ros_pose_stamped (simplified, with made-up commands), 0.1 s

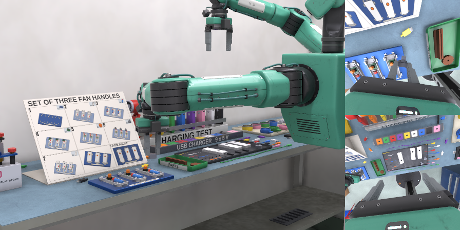R 535 36 1236, 0 0 -100, 0 -100 0, 110. L 480 438 878, 0 0 -100, -38 -93 0, 25. Base. Camera -766 1495 1255, 73 -67 -15, -68 -73 0
right_pose: {position: {x: 0.5354, y: 0.0358, z: 1.2360}, orientation: {x: 1.000, y: 0.000, z: -0.001, w: 0.001}}
right_gripper: {position: 0.1100}
left_pose: {position: {x: 0.4801, y: 0.4383, z: 0.8781}, orientation: {x: 0.981, y: -0.192, z: 0.001, w: 0.002}}
left_gripper: {position: 0.0250}
base: {forward: 0.0000, left: 0.0000, turn_left: 0.000}

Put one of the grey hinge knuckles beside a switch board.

right_pose: {position: {x: 0.5357, y: 0.0357, z: 1.2356}, orientation: {x: 1.000, y: 0.000, z: -0.001, w: 0.001}}
left_pose: {position: {x: 0.4839, y: 0.4924, z: 0.8777}, orientation: {x: 0.991, y: -0.131, z: 0.000, w: 0.003}}
left_gripper: {position: 0.0206}
base: {forward: 0.0001, left: 0.0001, turn_left: 0.000}
